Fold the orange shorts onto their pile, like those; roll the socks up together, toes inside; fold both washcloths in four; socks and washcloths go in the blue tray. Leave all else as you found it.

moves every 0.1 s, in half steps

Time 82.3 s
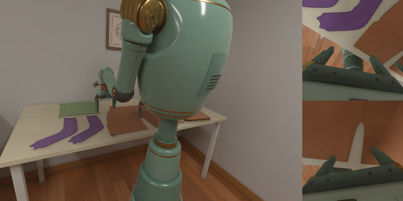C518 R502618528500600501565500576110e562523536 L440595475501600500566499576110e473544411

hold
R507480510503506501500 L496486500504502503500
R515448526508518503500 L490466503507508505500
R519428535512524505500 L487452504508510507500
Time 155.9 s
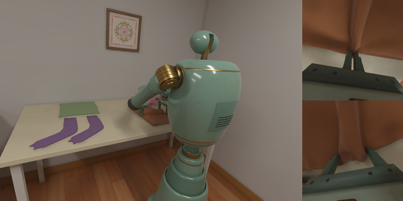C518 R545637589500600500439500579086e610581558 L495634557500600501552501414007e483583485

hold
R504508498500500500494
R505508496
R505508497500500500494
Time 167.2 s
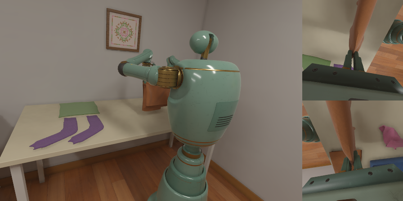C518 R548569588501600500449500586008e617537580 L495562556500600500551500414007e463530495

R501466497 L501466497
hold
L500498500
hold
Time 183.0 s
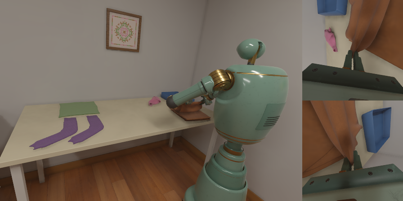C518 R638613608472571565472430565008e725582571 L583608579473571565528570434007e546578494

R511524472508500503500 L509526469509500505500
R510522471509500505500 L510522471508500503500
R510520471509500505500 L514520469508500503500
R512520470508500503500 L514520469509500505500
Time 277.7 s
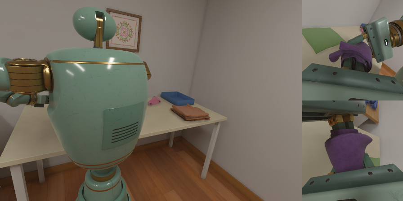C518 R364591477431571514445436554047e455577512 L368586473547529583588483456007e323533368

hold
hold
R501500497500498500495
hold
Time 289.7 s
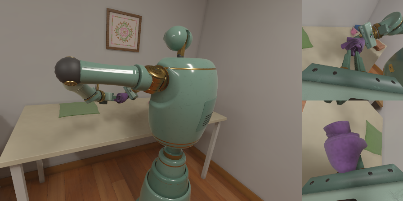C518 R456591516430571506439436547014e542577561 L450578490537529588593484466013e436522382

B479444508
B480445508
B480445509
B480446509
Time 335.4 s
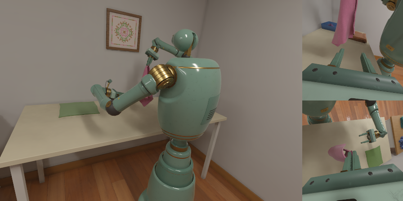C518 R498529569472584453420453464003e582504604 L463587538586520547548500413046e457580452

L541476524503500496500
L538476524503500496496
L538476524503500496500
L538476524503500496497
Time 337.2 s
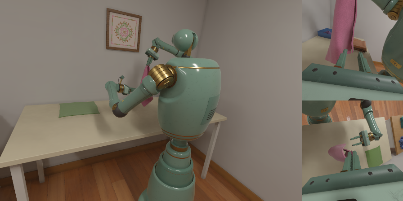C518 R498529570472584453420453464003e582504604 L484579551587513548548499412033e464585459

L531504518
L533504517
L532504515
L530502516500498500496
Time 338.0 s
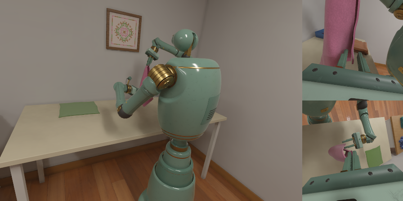C518 R498529570472584453420453464003e582504604 L497580558587514548549499413029e471589464

L517500507
hold
hold
L500500500500500500490
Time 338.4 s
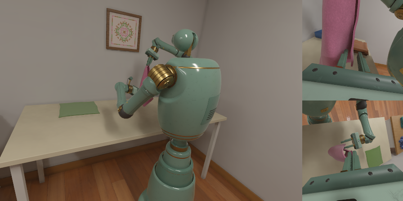C518 R498529569472584453420453464003e582504604 L499580559587513548549499413029e472589465

hold
hold
hold
L502498499500500500491
hold
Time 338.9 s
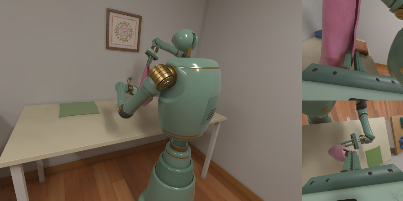C518 R498529570472584453420453464003e582504604 L499580559587513548549499413010e472589465

L502500499501500502497
L499500498501500502495
Le506504504
hold
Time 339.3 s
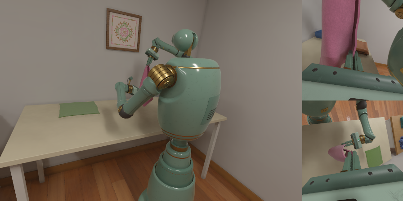C518 R498529570472584453420453464003e582504604 L499580559586514548549500413004e472590465

hold
L503498501
hold
hold
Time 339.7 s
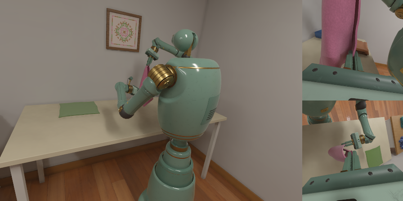C518 R498529570472584453420453464003e582504604 L499580559586514548549500413004e473590466

hold
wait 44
B499502498
B495508491
B489515482
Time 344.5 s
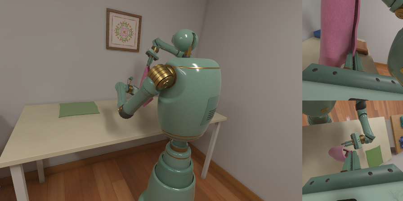C518 R499529569471584454419453465003e583504602 L500581558587514547547500412004e472590465

B484523473
B480530465
L500498496 B476535459
B473539454
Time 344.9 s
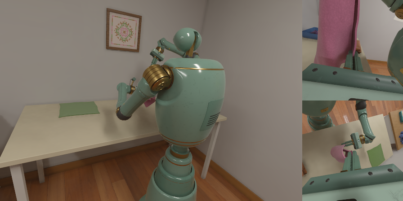C518 R508529559466584457416453474003e594504585 L508580548592514537537500407004e470590459

R502498495 B473540453
B473540453
B474539454
B476536458
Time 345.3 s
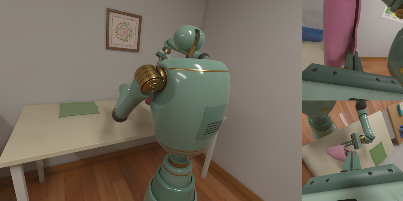C518 R517529545461584463413453486003e606504559 L515580535596514523524500403004e465590452

B478531464
B483524472
B488517480
B494509489
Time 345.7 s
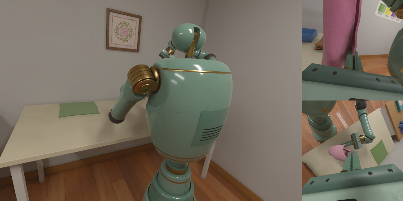C518 R521529537458584466412453493003e611504542 L518580527598514516516500401004e462590448

hold
hold
hold
R501498497500502500500
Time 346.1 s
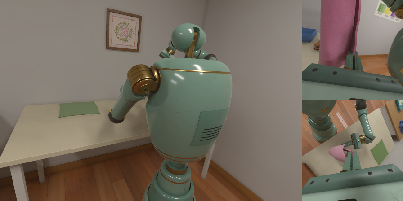C518 R521529537458584466412453493003e612504541 L518580527598514516516500401004e461590448

hold
hold
hold
hold
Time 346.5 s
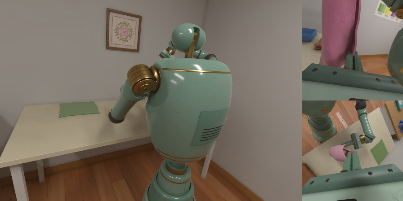C518 R521529537458584466412453494003e612504541 L518580527598514516516500401004e461590448

hold
hold
R498500501496512497500 L488492499500496509500
R497500504493524495500 L477486498499492516500
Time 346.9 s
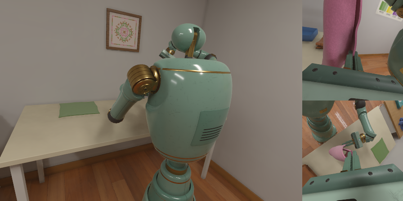C518 R521529537457584467411454500003e612504541 L517579527597518518518500402004e460589448

R495498503492528493500 L472484498500492518500
R495500503492530493500 L472482498500492518500
R495500504490530494500 L470482499499492521500
R497500504490528494500 L473484500499492521500
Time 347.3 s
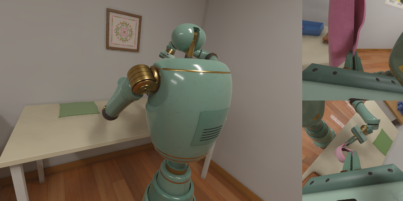C518 R520529538455584471411459520003e613503540 L511576527593530523523502403004e453585447

R495500504492528493500 L473484500500492518500
R495500504492528493500 L470482499500490518500
R495500504493528495500 L470482497498490519500
R497500504493528495500e504486494 L472482498498492519500
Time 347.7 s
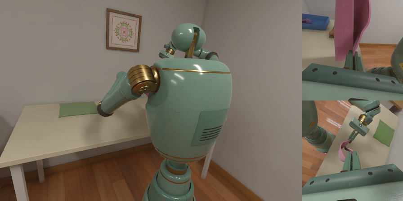C518 R519529540453585476417466543003e613501539 L504572527584545529530505405004e446580447

R497500504492528493500 L470484499501492520500
R497500504492528493500 L470484499501492520500
R495500504490528494500 L470482497499492521500
R495500504490528494500 L472482498498490519500
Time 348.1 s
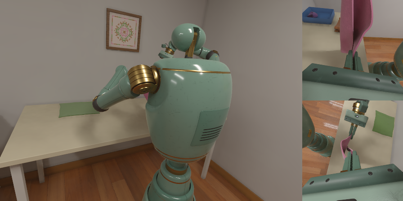C518 R518530540452586480425472560003e613498538 L498569527576556533534509406004e440574447

R497500504492528493500 L470482499500490518500
R497500504493530495500e500480491 L470482499500492518500
R500504504494530496500 L478484495497494517500
R503510505496530495500 L484486495494496514500
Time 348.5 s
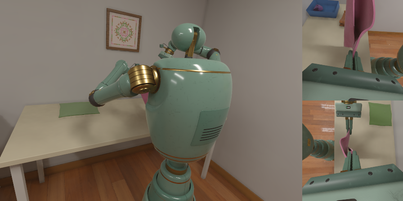C518 R517531542452587486441480578003e614495536 L492565526565567537538513409004e435567448

R504512505496530495500 L488486495490498512500
R504510505496530497500 L488486495490498512500
R504512503496530497500 L488486493492498511500
R504512503496530497500 L488486493492498511500
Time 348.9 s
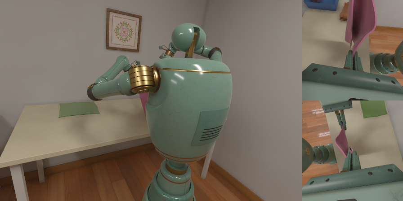C518 R518534543452588494460484590003e615493535 L489563525558574533539510408004e432560450

R504512505496530497500 L488488493493498512500
R504510505496530497500e503480487 L488486495493498512500
R504510505496530497500 L488486495490498512500
R504512505496532495500 L488486493490498512500
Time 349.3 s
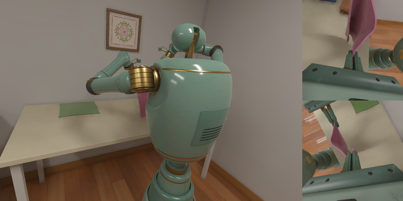C518 R519536544453588503481487597003e616489533 L486560524551581528539507408004e430552452

R504512505496532495500 L488486493492498511500
R504512505496530497500 L486486494493496512500
R505512502496530497500 L486486494493496512500
R506510504496530497500 L488486493492498511500
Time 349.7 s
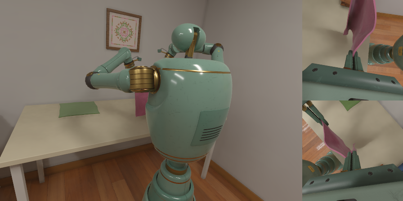C518 R519539545456590509501490600003e615486531 L484557523544586525541506409004e429545453

R506512504496530497500 L488484493490498512500
R504512505496530497500 L488486493490498512500e500470509
R502512504496532497500 L488492495492498511500e502478508
R501514502495532498500 L487496495493496512500e500480504
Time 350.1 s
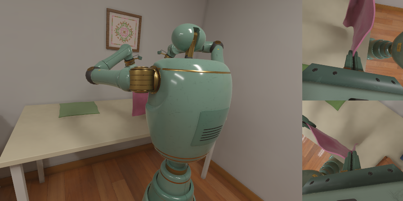C518 R520542546462591517527493596003e613482529 L480555521535592519542503409004e429538455

R501516502496532500500e486494498 L486498494493496512500
R503514501497532499500e487496500 L486500494494496510500
R503514501497532499500e483496502 L487500495494496510500
R501514502496532500500e483498502 L487498495493496512500
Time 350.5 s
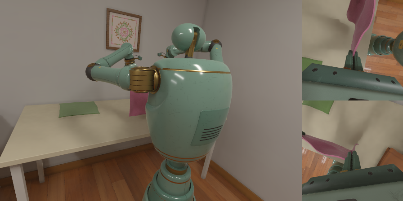C518 R521545547466591522547496588003e610481528 L477555520528595516544502410004e429534456

R501516502496532500500e479496499 L487498495493498512500
R501516502496532497500e478490495 L487498495492498511500
R501514502496532497500e477494498 L486498494494496510500
R502514499496534500500e479500502 L486498494494496510500
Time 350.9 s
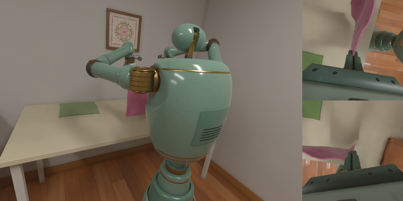C518 R521549547473593527567498574003e605480528 L474555519519598511546501411004e429529457

R502514499496534500500e479496499 L487500495493496512500
R503514501497532499500 L487498495493496512500
R501516502497532499500e477496498 L486498494492496511500
R500514500497530499500e480506505 L487498495494498510500
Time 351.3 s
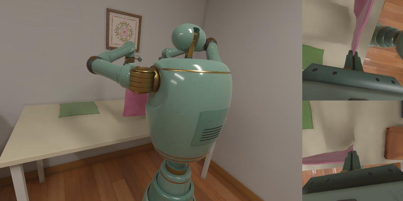C518 R521552548481593530583500556003e600479528 L471555518510599506548500412004e429525457

R502508499497518499500 L492498497496498506500
hold
hold
hold
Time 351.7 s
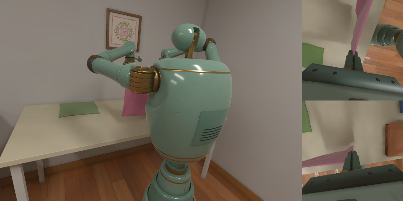C518 R521554548483594530587500549003e599480528 L470555518508600504549500413004e430524457

hold
hold
hold
hold
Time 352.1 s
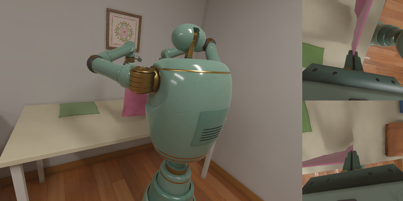C518 R521554548483594530587500549003e599480528 L470555518508600504549500413004e430524457

hold
hold
hold
hold
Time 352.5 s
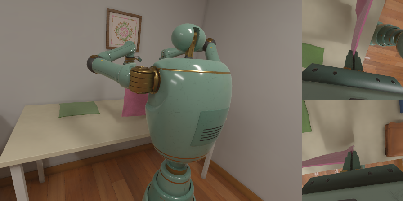C518 R521554548483594530587500549003e599480528 L470555518508600504549500413004e430524457

hold
hold
hold
hold
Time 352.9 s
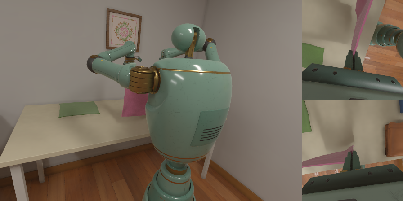C518 R521554548483594530587500549003e599480528 L470555518508600504549500413004e430524457

hold
hold
hold
hold
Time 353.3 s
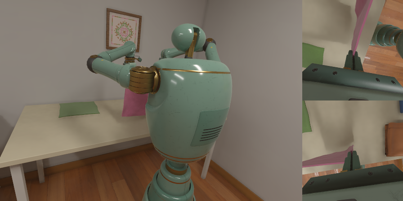C518 R521554548483594530587500549003e599480528 L470555518508600504549500413004e430524457

hold
hold
hold
hold
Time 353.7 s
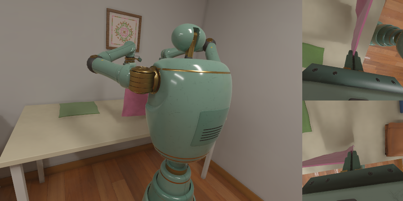C518 R521554548483594530587500549003e599480528 L470555518508600504549500413004e430524457

R500500500 L500500500
R499500503 L499500503 B498500500
R496498506 L498500505 B496500500
R495498509 L496498506 B495500500
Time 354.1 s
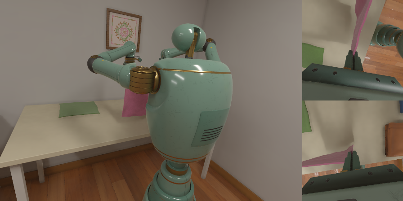C518 R521554548483594530587500549003e599480528 L470555518508600504549500413004e430524457

R495498512 L494498510 B493500500
R492498515 L490498516 B491500500
R491498518 L489498519 B489500500
R489498519 L490498521 B488500500
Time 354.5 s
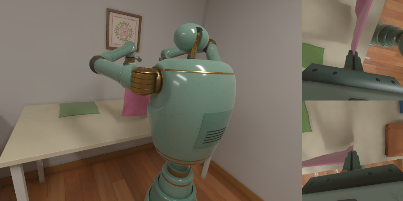C518 R521554548483594530587500549003e599481526 L470555519508600504549500413004e434524456

R486498522 L488498521 B486500500
R486498525 L486498525 B485500500
R486500525 L486498525 B485500499
R486500527 L485500528 B484500499
